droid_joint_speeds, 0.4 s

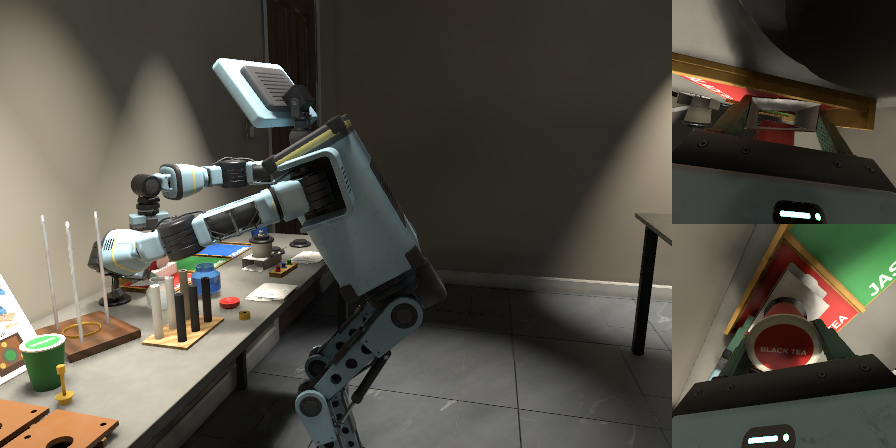R joints 118 1 -90 54 88 -89 105, 615 -2 102, 0 0 -100, -79 -61 0, 79. L joints 102 19 -89 47 138 -66 87, 624 46 25, -14 -81 -58, 98 -18 1, 83. Torso joints 361. Base. Camera -104 1544 533, 9 -97 -21, -100 -8 -1

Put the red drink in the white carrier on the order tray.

[-0.06, 0.00, -0.02, -0.01, -0.03, 0.05, 0.39, 0.32, 0.00, 0.00, 0.00, 0.00, 0.00, 0.00, 0.00, 0.27, -0.001, 0.000, 0.000, 0.000]
